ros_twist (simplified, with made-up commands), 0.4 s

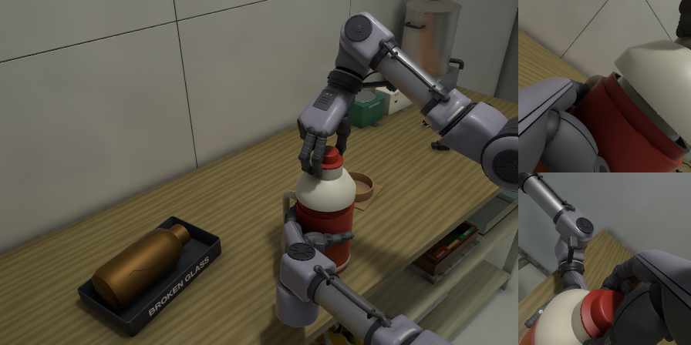R 668 -171 1029, 0 0 -100, 9 100 0, 51, tips 15 13 124, 23 80 125, 5 79 125, -12 43 56, -28 40 51. L 664 -169 885, -11 -98 -17, -99 12 -1, 96, tips 16 11 123, 27 -111 120, 5 -110 124, -17 -110 120, -40 -103 102. Base. Camera 297 439 1484, 55 -62 -56, -76 -64 -4

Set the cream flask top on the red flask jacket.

right_twist: {linear: {x: 0.001, y: 0.001, z: -0.027}, angular: {x: -0.01, y: -0.01, z: 0.48}}
right_gripper: {position: 0.037}
right_thumb: {thumb_x: 0.000, thumb_y: 0.000, thumb_z: 0.000}
right_index: {index_x: 0.000, index_y: 0.000, index_z: 0.000}
right_middle: {middle_x: 0.000, middle_y: 0.000, middle_z: 0.000}
right_ring: {ring_x: 0.000, ring_y: 0.000, ring_z: 0.000}
right_little: {little_x: 0.000, little_y: 0.000, little_z: 0.000}
left_twist: {linear: {x: 0.000, y: 0.000, z: 0.000}, angular: {x: 0.00, y: 0.00, z: 0.00}}
left_gripper: {position: 0.092}
left_thumb: {thumb_x: 0.000, thumb_y: 0.000, thumb_z: 0.000}
left_index: {index_x: 0.002, index_y: 0.000, index_z: 0.000}
left_middle: {middle_x: 0.000, middle_y: 0.000, middle_z: 0.000}
left_ring: {ring_x: 0.000, ring_y: 0.000, ring_z: 0.000}
left_little: {little_x: 0.000, little_y: -0.005, little_z: -0.003}
cmd_vel: {linear: {x: 0.000, y: 0.000}, angular: {z: 0.000}}
